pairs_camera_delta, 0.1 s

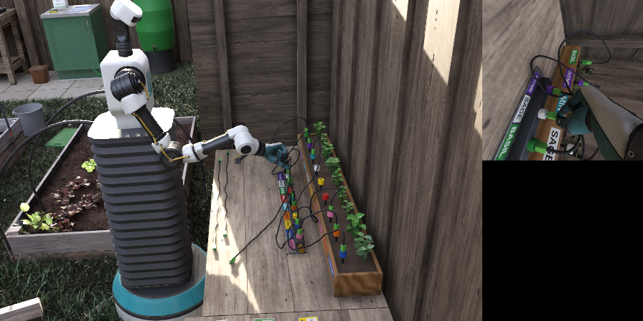R 192 23 2026, 75 66 1, 39 -46 80, 0, tips 13 40 125, 17 55 127, 6 43 64, -10 41 57, -22 41 52. Base. Camera 1066, -6 -88 -47

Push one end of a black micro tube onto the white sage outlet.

position x=-1 y=+6 z=+1 rotation rx=-0.2 ry=-0.3 rz=+0.6 grip=+1 thumb thumb_x=+4 thumb_y=+22 thumb_z=-9 index index_x=+4 index_y=-24 index_z=-10 middle middle_x=+0 middle_y=+1 middle_z=-2 ring ring_x=+0 ring_y=+1 ring_z=-2 little little_x=+0 little_y=+0 little_z=+0 | base forward=+0 left=+0 turn_left=+0.0
